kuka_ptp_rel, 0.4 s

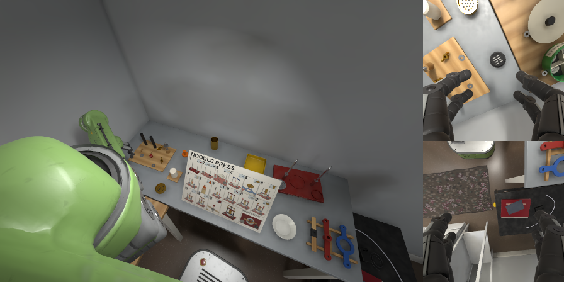R joints 71 -26 87 54 117 152 45, 206 -559 263, 0 0 -100, 100 1 0, 126, tips 18 -74 147, 18 74 147, -18 74 147, -18 -74 147. L joints 65 11 52 39 46 -128 -42, 295 653 188, 0 -1 -100, -92 39 0, 69, tips 19 43 146, 18 -43 147, -18 -43 147, -18 43 147. Torso joints 837. Base. Head 28 50. Camera 100 37 879, 57 30 -77, 47 -88 0

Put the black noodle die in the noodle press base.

L: PTP_REL {A1 1.42, A2 1.07, A3 -12.36, A4 0.77, A5 -9.14, A6 16.32, A7 -11.08}
L: GRIP(69.5)
